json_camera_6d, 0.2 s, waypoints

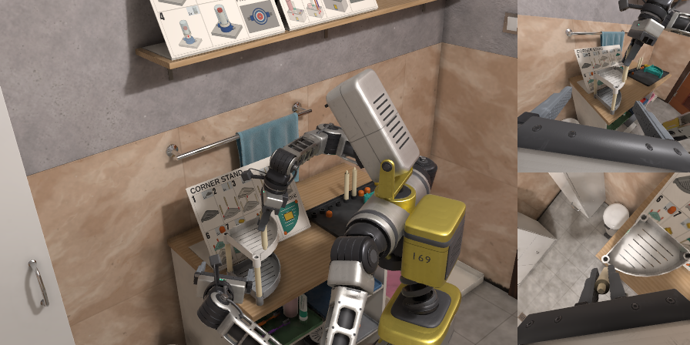R 8 148 1585, -28 85 44, -3 -47 88, 17. L -82 250 1407, 7 -24 97, 99 15 -3, 110. Base. Camera 1171, -6 -88 -47
{"right": {"position": [0.008, 0.148, 1.585], "rotation": [-0.960, -0.235, -0.155, -0.028, -0.468, 0.883], "gripper": 0.017}, "left": {"position": [-0.082, 0.250, 1.407], "rotation": [0.138, -0.958, -0.251, 0.988, 0.150, -0.031], "gripper": 0.110}, "base": [0.000, 0.000, 0.000]}

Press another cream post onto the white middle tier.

{"right": {"position": [0.002, 0.150, 1.585], "rotation": [-0.959, -0.238, -0.154, -0.026, -0.467, 0.884], "gripper": 0.000}, "left": {"position": [-0.082, 0.250, 1.407], "rotation": [0.140, -0.957, -0.254, 0.987, 0.155, -0.038], "gripper": 0.110}, "base": [0.000, 0.000, 0.000]}
